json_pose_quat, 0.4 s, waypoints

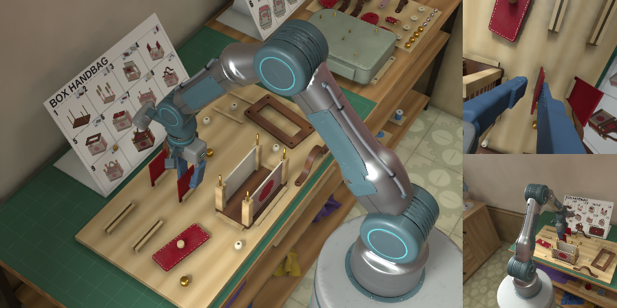R 553 116 89, 0 0 -100, 99 16 0, 24. Camera -260 774 1404, 45 -46 -76, -71 -70 0
{"arm": {"position": [0.553, 0.116, 0.089], "rotation": [0.003, -0.648, -0.761, 0.000], "gripper": 0.024}}

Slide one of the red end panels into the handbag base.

{"arm": {"position": [0.551, 0.116, 0.086], "rotation": [-0.006, -0.648, -0.761, -0.001]}}
